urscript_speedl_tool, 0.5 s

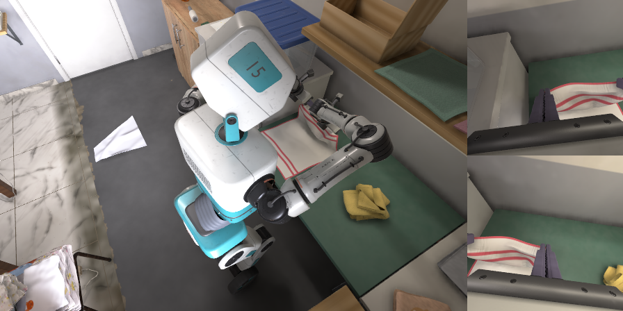R 433 882 770, 55 78 30, 48 0 -88, 2. L 340 882 942, 55 78 30, 48 0 -88, 2. Base. Camera 1452, -3 81 58, 100 4 0

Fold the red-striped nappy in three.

speedl(in_tool([-0.113, 0.000, -0.037, 0.00, 0.13, 0.00]), a=5) # right
rq_move(255) # right
speedl(in_tool([-0.111, 0.000, -0.036, 0.00, 0.13, 0.00]), a=5) # left
rq_move(254) # left
set_base([0.000, 0.000, 0.000])
